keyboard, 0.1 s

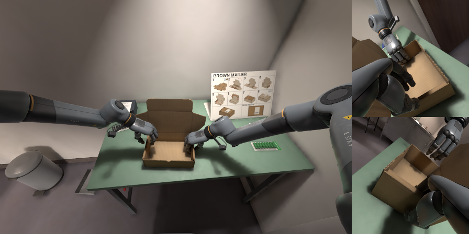R 88 626 386, -7 100 1, -99 -7 8, 5, tips 16 38 122, 25 59 124, 6 60 124, -14 62 120. L -140 549 383, 0 100 0, -100 0 -4, 25, tips 17 -26 123, 25 -67 124, 6 -67 125, -14 -68 121. Base. Head -1 45. Camera 654, 0 70 71, 100 0 0

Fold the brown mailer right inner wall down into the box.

R> f1 l1 x5 L> d13 r2 s4 q5
